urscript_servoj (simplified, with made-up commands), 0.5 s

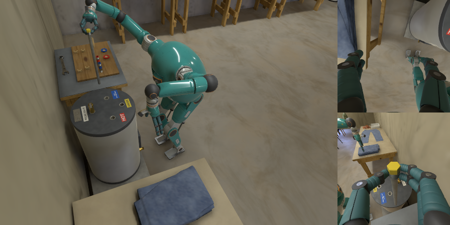R joints 129 103 -63 92 147 -67 56, 502 -249 1274, 42 82 -40, 90 -44 3, 18, tips 0 -17 144, 12 18 146, -12 17 146. L joints 29 127 5 99 -55 90 -72, 424 428 1029, 0 0 -100, 0 -100 0, 126, tips 0 75 145, 12 -74 147, -12 -74 147. Torso joints 378. Base. Camera 813 1166 2001, -38 -57 -73, -85 52 3
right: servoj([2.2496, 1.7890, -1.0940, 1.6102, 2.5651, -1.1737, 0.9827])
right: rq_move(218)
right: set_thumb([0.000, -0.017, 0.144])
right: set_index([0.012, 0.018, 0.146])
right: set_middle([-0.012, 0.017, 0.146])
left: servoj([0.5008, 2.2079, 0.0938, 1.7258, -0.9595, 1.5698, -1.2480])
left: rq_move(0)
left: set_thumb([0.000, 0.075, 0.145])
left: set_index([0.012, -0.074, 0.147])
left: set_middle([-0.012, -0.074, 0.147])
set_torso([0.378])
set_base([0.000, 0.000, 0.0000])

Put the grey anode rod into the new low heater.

right: servoj([2.2987, 1.6700, -1.1429, 1.8126, 2.6161, -0.9914, 1.0237])
right: rq_move(248)
right: set_thumb([0.000, 0.011, 0.130])
right: set_index([0.012, -0.006, 0.136])
right: set_middle([-0.012, -0.005, 0.136])
left: servoj([0.5074, 2.2069, 0.0921, 1.7254, -0.9597, 1.5735, -1.2475])
set_torso([0.377])
set_base([0.000, 0.000, -0.0003])
